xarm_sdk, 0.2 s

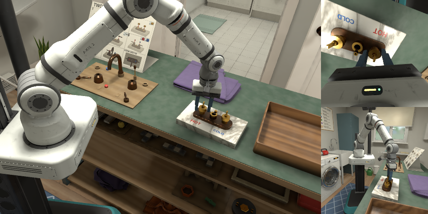R 586 276 72, 0 0 -100, -100 3 0, 41. Base. Camera 461 -622 753, -5 79 -61, 99 10 6
arm.set_servo_cartesian([586.1, 276.3, 71.6, 179.9, -0.1, -91.4])
arm.set_gripper_position(318)
base.move(0.0, 0.0, 0.0)

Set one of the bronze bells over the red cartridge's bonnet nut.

arm.set_servo_cartesian([584.7, 276.2, 87.5, 179.9, -0.1, -89.9])
base.move(0.2, 0.0, 0.0)
